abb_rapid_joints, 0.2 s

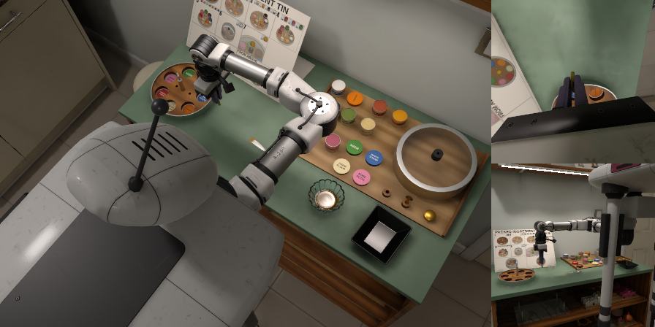R joints 13 92 -90 108 -88 90 4, 607 310 92, 0 -1 -100, -100 -1 0, 7. Torso joints 642. Base. Camera 45 -337 1312, 31 32 -89, 58 -81 -9
MoveAbsJ [13.5,92.0,-89.5,107.6,-87.9,90.3,3.7], vmax, fine, tool0;
g_MoveTo 6.7;
Set_torso [641.6];
Set_base [0.0,0.0,0.0];

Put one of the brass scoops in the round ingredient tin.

MoveAbsJ [4.5,91.9,-90.2,100.0,-88.3,89.6,5.0], vmax, fine, tool0;
g_MoveTo 0.0;
Set_base [-0.2,0.0,0.0];
